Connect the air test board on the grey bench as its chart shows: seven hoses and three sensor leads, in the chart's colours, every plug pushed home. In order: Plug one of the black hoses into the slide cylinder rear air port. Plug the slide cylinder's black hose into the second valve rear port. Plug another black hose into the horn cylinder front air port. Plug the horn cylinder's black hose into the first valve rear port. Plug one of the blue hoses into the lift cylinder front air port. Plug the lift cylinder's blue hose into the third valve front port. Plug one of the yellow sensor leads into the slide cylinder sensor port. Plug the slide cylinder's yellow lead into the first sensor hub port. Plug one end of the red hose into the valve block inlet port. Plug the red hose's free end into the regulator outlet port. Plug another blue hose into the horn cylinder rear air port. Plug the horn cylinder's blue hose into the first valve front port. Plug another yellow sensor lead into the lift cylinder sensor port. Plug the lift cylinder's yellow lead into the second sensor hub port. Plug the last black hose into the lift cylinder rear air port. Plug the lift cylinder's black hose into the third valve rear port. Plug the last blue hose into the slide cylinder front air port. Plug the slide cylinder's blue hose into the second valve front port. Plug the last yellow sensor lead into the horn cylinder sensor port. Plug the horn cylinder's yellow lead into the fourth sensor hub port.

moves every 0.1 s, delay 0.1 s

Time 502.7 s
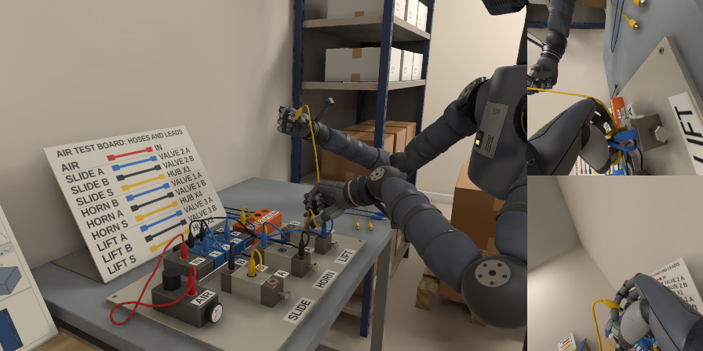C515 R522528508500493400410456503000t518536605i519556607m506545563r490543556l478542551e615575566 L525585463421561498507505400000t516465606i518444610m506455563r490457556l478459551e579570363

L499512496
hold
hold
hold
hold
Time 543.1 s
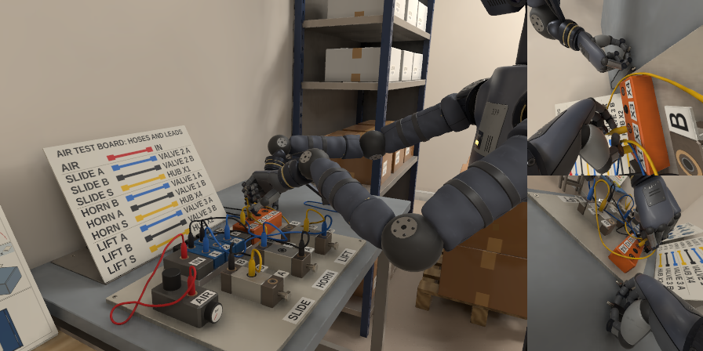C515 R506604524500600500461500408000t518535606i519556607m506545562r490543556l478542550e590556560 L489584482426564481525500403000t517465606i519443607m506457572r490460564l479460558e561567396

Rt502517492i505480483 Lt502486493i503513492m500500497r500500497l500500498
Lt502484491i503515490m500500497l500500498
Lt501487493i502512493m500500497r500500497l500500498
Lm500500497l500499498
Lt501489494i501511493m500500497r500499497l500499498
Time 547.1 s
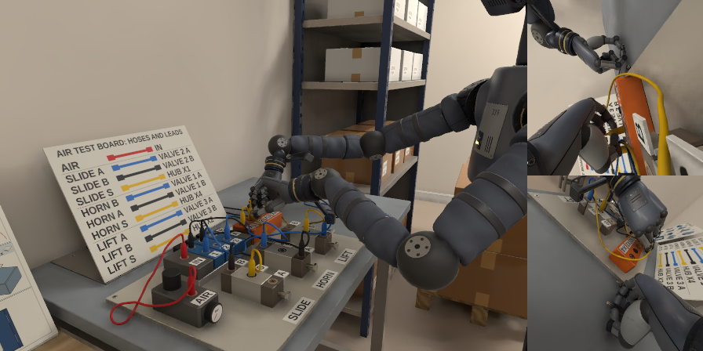C515 R507604524500600500461500408000t518535606i519555607m506545562r490543556l478542550e590556561 L491586481414548482525509403000t515464606i518443609m506455562r490457556l478458551e567574393

Lt504482490i504518487
Lt503485492i503516490
Lt503487493i503514491
Lt502489495i502512493
L500499500
L500500500
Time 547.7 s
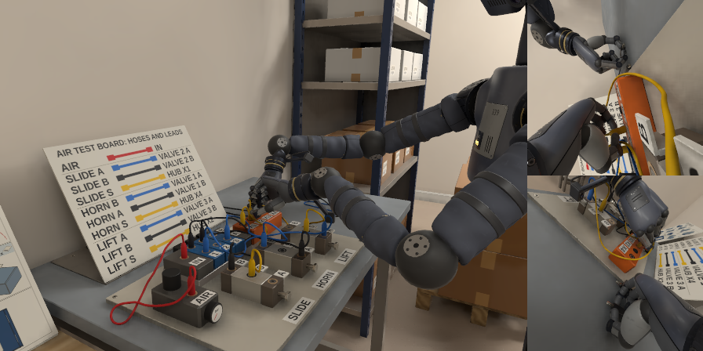C515 R507604524500600500461500408000t518535606i519555607m506545562r490543556l478542550e590556561 L490585481414548482525508404000t516465606i519444609m506455562r490457556l478458551e567573393

L500503500t502488493i500513491
L500504500t502489494i500512492m500500501r500500501l500500501
Lt501496498i498505495m500501505r500501504l501502502
Lt502504500i499496497m500501506r500502509l501501505
Lt502506500i499491499m500501510r500501506l500502504
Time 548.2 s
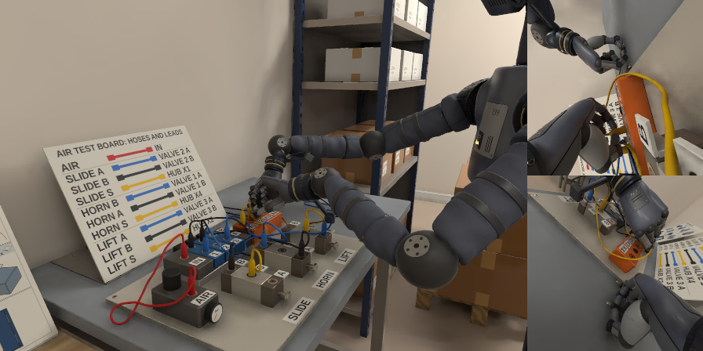C515 R507604524500600500461500408000t518535606i519555607m506545562r490543556l478542550e590556560 L490585481414548482525509404000t516465606i518444609m506455564r490458557l478458552e567573394

Lt502507500i499490499m500500508r500501503l500501503
Li499494500m500500508r500500502l500500502
Lt500502500m500499505l500500502
hold
R500493500 L502499500501500497500i500501501r500500502l500500502
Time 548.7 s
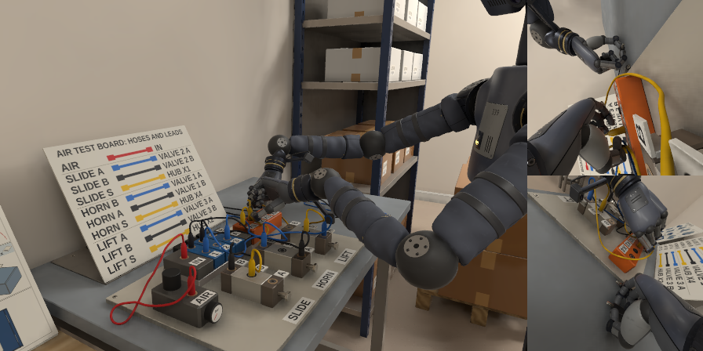C515 R507604524500600500461500408000t518535606i519555607m506545562r490543556l478542550e590556560 L490586481414548482525508403011t518471606i518434607m506457576r490459564l478460557e567573394

R500479500 L505498501502500493500r500501501
R500465500499500502500e500486511 L507496502502500489500i500501500r500501501
R502459501498500505500 L509494502503500487500m500500499l501501501
R504457502497500508500 L510492503503500485500m500500498
R505457503496500511500 L510491503503500484500
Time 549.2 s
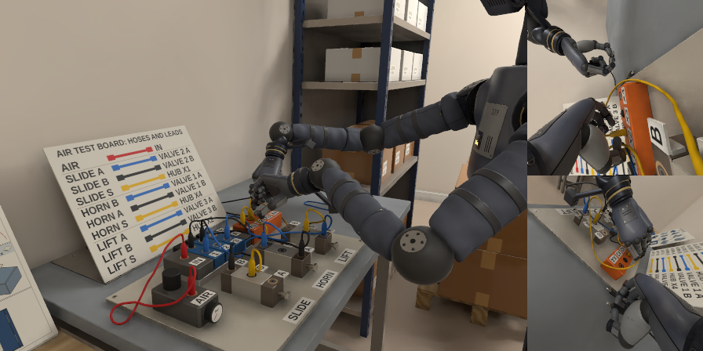C515 R507591524497600499461498408000t518535606i519555607m506545562r490543556l478542550e591552565 L494585482423561484526508404011t518471606i518435608m506456577r490460566l478460559e565571394

R505458503496500513500 L511484506503500484500
R506458503496500514500 L512473508504501483500
R506457503495500514500 L514468505505504485500t500501500i500498500
R506458503495499514500 L515468497506510489500
R506459502495499514500 L514470490507514493500
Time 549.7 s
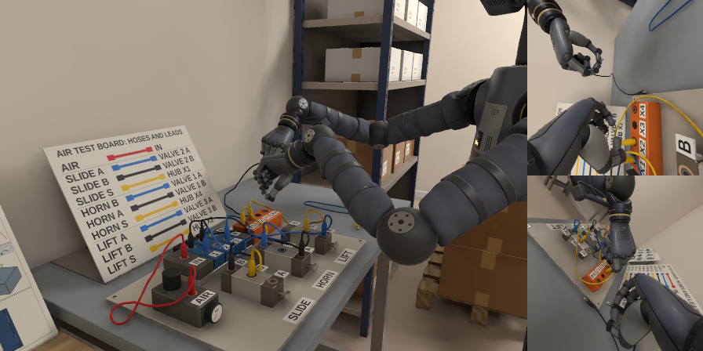C515 R509567525472596492464481409000t518535606i519555607m506545562r490543556l478542550e599550574 L501575485444582491525507403011t518472606i518435607m506456575r490460566l479461559e559564397

R507459502495500514500t501517492i505480482 L511473485507515496500
R507459503495500514500 L510476483507516497500
R507459505495500514500e512495511 L511478483507517498500
R507459505495499514500 L511481483507517498500
R507459504495499514500 L510484484508517497500
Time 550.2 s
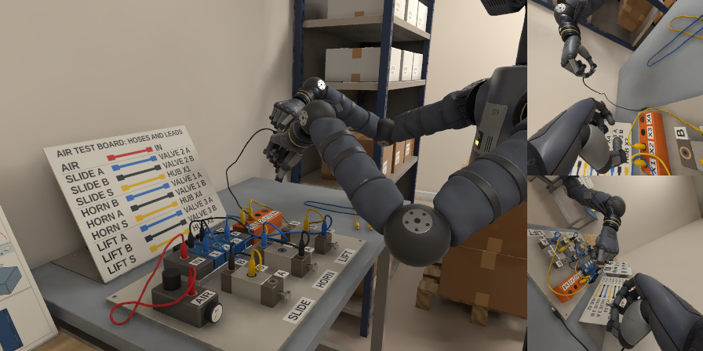C515 R511543526447583483472464411000t517535606i519555607m506545562r490543556l478542550e606548581 L508560479452586517497518402013t518472606i518433608m506456575r490460566l479461559e558559384

R507460504495500514500 L510489484508516497500
R507460505495500514500 L510494484507516497500
R507459506495500514500 L510496484507517498500
R507460506496500514500 L510498484507517498500
R507460505496500514500 L511499485507516497500
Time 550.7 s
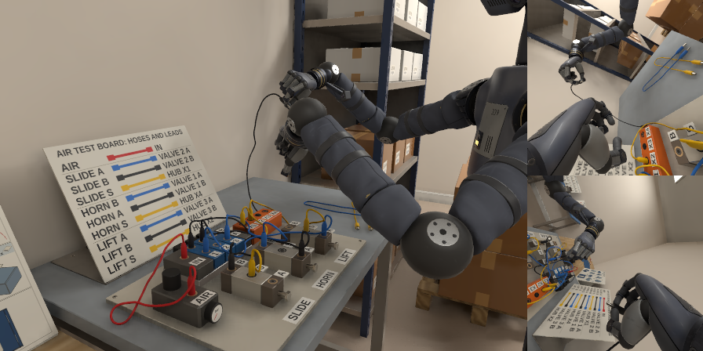C515 R515519529427564476484450415000t517535606i519555607m506545562r490543556l478542550e610547583 L515554471466584543468532411013t518472606i518433608m506456575r490460566l479461559e562559376

R507460505495499515500 L511499485507516497500
R507460505495499515500 L510498485507517497500
R506460505495500514500e498498500 L510498486507517497500
R506460505495500514500 L510499486507517498500
R507460505495500514500 L511499486507517498500
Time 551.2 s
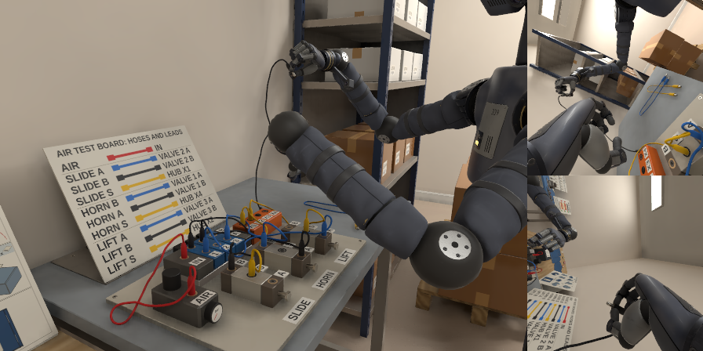C515 R518496532413540471500441419000t517535606i519555607m506545562r490543556l478542550e609547583 L522552464487577562444546431013t518472606i518433608m506456575r490460566l479461559e564562375

R507460505495500514500 L511498486507516497500
R506460505495500515500 L510499487506516497500
R505463505496500514500 L510499487506517498500
R505467504496500512500 L510498487507517498500
R504476503497500508500 L510498487507517497500
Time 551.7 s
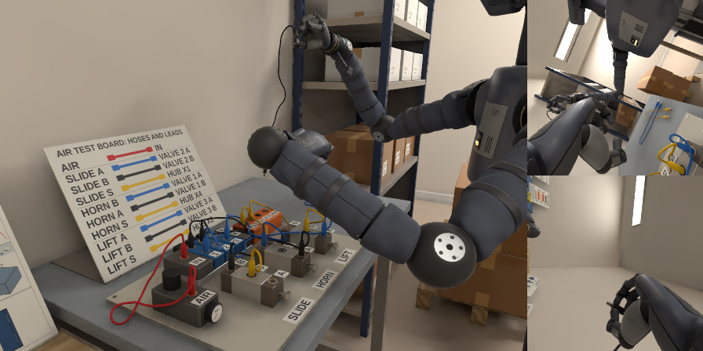C515 R521473534406513469516436425000t517535606i519555607m506545562r490543556l478542550e603546580 L529551456511568572428556459013t518472606i518433608m506456575r490460566l479461559e564563378

R502489501499500504500 L511498487506517497500
L511499487506517498500
L511499488507517498500e496497507
L510498489506515498500e494490499
L508498491505513498500e493481488
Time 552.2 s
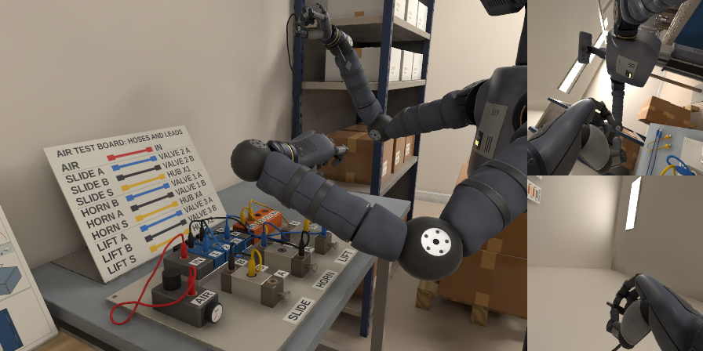C515 R522466535405504469521436426000t517535606i519555607m506545562r490543556l478542550e601545579 L535550449538557573423563492013t518472606i518433608m506456575r490460566l479461559e561563383

L505500493503509499500e494480486
Le497490493
L501500500
hold
hold
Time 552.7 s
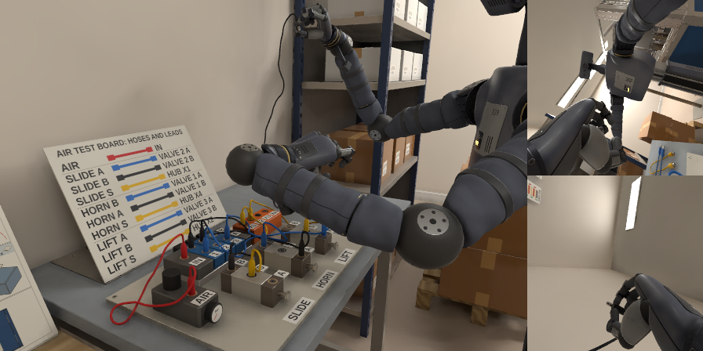C515 R522467535405504469521436426000t517535606i519555607m506545562r490543556l478542550e601545579 L538549446548552570423564505013t518472606i518433608m506456575r490460566l479461559e559556379

hold
hold
R501499500
R501499500 L501499500
hold
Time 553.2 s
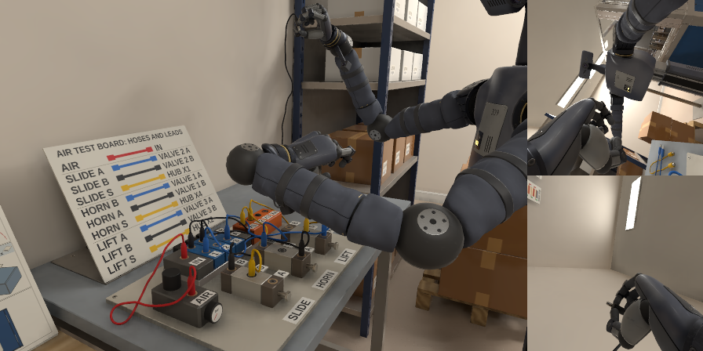C515 R522466535405504469521436426000t517535606i519555607m506545562r490543556l478542550e601545579 L538549446548552570423564505013t518472606i518433608m506456575r490460566l479461559e559556378

L500500499
hold
hold
hold
hold
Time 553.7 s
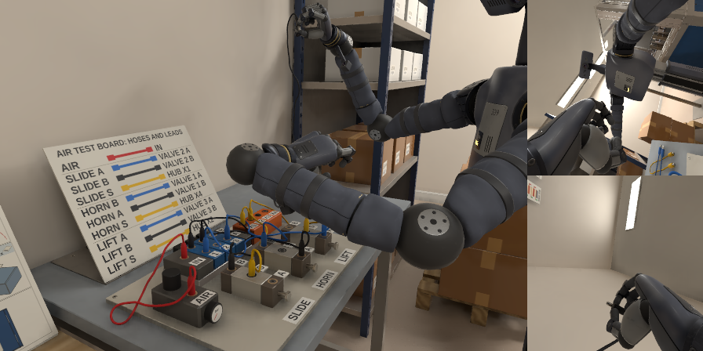C515 R522466535405504469521436426000t517535606i519555607m506545562r490543556l478542550e601545579 L538549446548552570423564505013t518472606i518433608m506456575r490460566l479461559e559556378

hold
hold
hold
hold
hold
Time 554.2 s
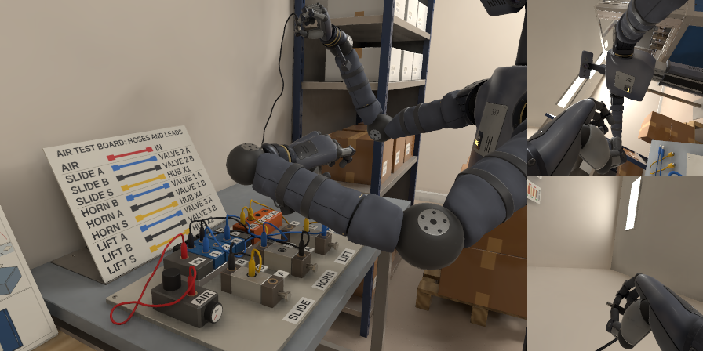C515 R522466535405504469521436426000t517535606i519555607m506545562r490543556l478542550e601545579 L538549446548552570423564505013t518472606i518433608m506456575r490460566l479461559e559556378

hold
hold
hold
hold
hold
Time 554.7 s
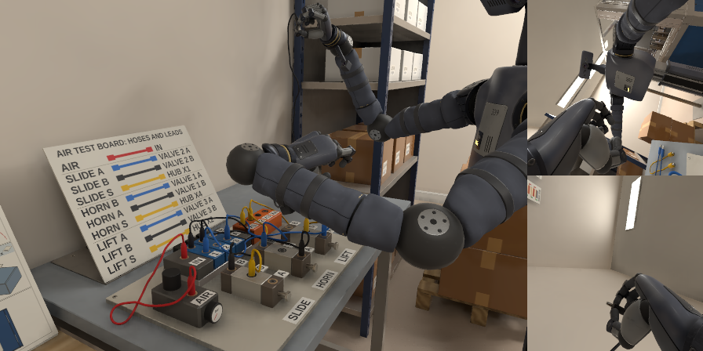C515 R522466535405504469521436426000t517535606i519555607m506545562r490543556l478542550e601545579 L538549446548552570423564505013t518472606i518433608m506456575r490460566l479461559e559556378

hold
hold
hold
hold
hold
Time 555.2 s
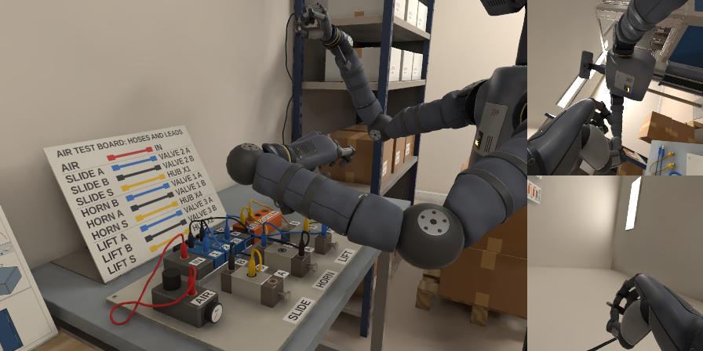C515 R522466535405504469521436426000t517535606i519555607m506545562r490543556l478542550e601545579 L538549446548552570423564505013t518472606i518433608m506456575r490460566l479461559e559556378

hold
hold
hold
hold
hold
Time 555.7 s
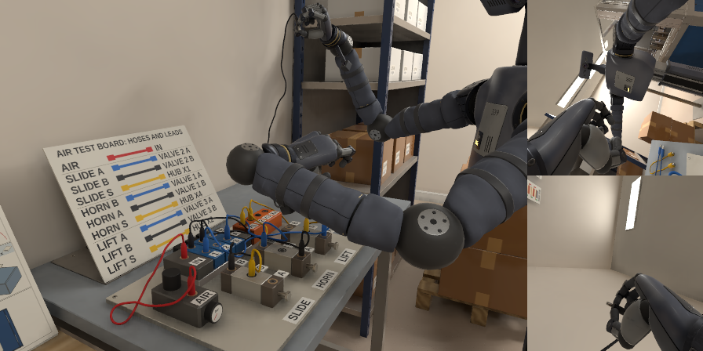C515 R522466535405504469521436426000t517535606i519555607m506545562r490543556l478542550e601545579 L538549446548552570423564505013t518472606i518433608m506456575r490460566l479461559e559556378

hold
hold
hold
hold
hold
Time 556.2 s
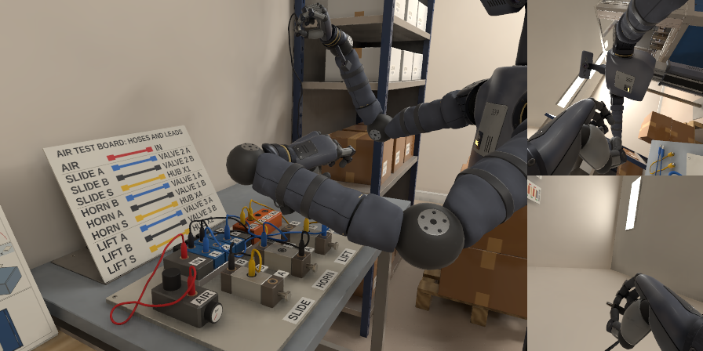C515 R522466535405504469521436426000t517535606i519555607m506545562r490543556l478542550e601545579 L538549446548552570423564505013t518472606i518433608m506456575r490460566l479461559e559556378

hold
hold
hold
hold
hold
